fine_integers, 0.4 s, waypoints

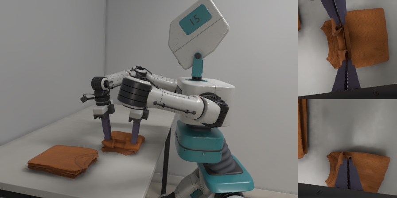R 459 18 831, -14 -11 -98, -17 -98 13, 3. L 335 40 831, 9 -15 -98, -18 -97 13, 3. Base. Camera 271 1021 1213, 1 -98 -18, -100 -2 6
45890,1815,83083,30033,-2658,-1985,310,33499,3990,83119,29861,-2651,1616,327,0,0,0

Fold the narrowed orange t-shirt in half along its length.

46151,2937,82323,29841,-2653,-1997,270,33722,5222,82324,29599,-2575,1590,192,0,-2,0
